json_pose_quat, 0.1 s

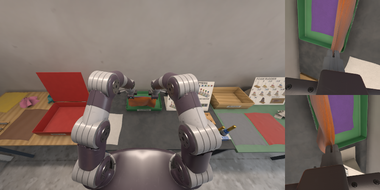R 551 -91 220, 33 1 -94, 94 1 33, 2. L 554 88 219, 32 0 -95, -95 1 -32, 2. Base. Head 0 48. Camera 22 0 838, 67 0 -74, 0 -100 0
{"right": {"position": [0.551, -0.091, 0.220], "rotation": [0.116, 0.692, 0.702, 0.120], "gripper": 0.002}, "left": {"position": [0.554, 0.088, 0.219], "rotation": [0.118, -0.694, 0.701, -0.114], "gripper": 0.002}, "base": [0.000, 0.000, 0.000], "head": [-0.001, 0.837]}

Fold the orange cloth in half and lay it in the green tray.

{"right": {"position": [0.576, -0.093, 0.219], "rotation": [0.136, 0.689, 0.698, 0.139], "gripper": 0.000}, "left": {"position": [0.580, 0.087, 0.218], "rotation": [0.135, -0.691, 0.698, -0.132], "gripper": 0.001}}
